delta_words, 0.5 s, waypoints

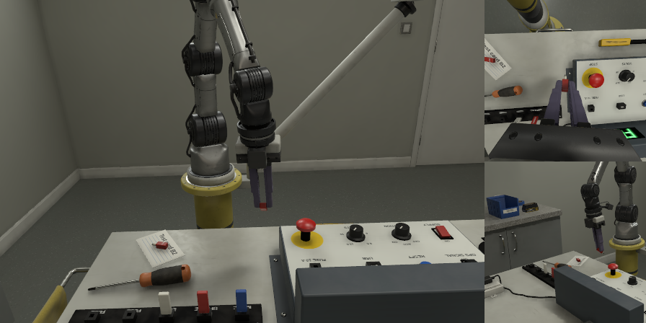R 30 337 615, 7 99 11, 99 -5 -13, 13. Camera 1286, -1 38 93, 100 4 0

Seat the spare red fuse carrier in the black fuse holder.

R right 61 up 4 near 73 tipnear 33 ccw 4 tipleft 5 close 13
